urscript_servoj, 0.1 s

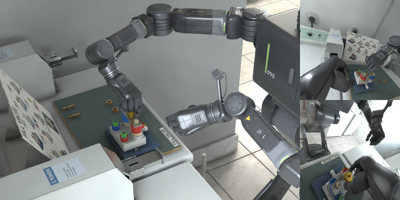R joints 89 42 -87 69 125 -90 -87, 493 -222 142, 0 0 -100, -42 91 0, 20, tips 15 22 125, 15 71 126, 7 44 74, -10 40 66, -22 39 59. L joints 68 37 -69 127 36 -60 116, 430 -42 214, 7 -81 -58, -100 -8 0, 6, tips 15 -31 124, 15 -63 126, 6 -43 74, -10 -40 66, -21 -39 59. Torso joints 375. Base. Camera 1008 991 1141, -35 -73 -59, -89 46 -3
servoj([1.5582, 0.7316, -1.5138, 1.1969, 2.1864, -1.5794, -1.5247]) # right
rq_move(202) # right
set_thumb([0.015, 0.022, 0.125]) # right
set_index([0.015, 0.071, 0.126]) # right
set_middle([0.007, 0.044, 0.074]) # right
set_ring([-0.010, 0.040, 0.066]) # right
set_little([-0.022, 0.039, 0.059]) # right
servoj([1.1906, 0.6495, -1.2055, 2.2149, 0.6290, -1.0404, 2.0171]) # left
rq_move(238) # left
set_thumb([0.015, -0.031, 0.124]) # left
set_index([0.015, -0.063, 0.126]) # left
set_middle([0.006, -0.043, 0.074]) # left
set_ring([-0.010, -0.040, 0.066]) # left
set_little([-0.021, -0.039, 0.059]) # left
set_torso([0.375])
set_base([0.000, 0.000, 0.0000])

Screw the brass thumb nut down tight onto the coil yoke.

servoj([1.5567, 0.7373, -1.5124, 1.2027, 2.1858, -1.5694, -1.5103]) # right
rq_move(223) # right
set_thumb([0.015, 0.028, 0.125]) # right
set_index([0.015, 0.066, 0.126]) # right
set_little([-0.021, 0.039, 0.058]) # right
servoj([1.1908, 0.6494, -1.2054, 2.2161, 0.6284, -1.0410, 2.0177]) # left
rq_move(237) # left
set_thumb([0.016, -0.031, 0.124]) # left
set_index([0.015, -0.062, 0.125]) # left
set_base([0.000, 0.000, 0.0003])
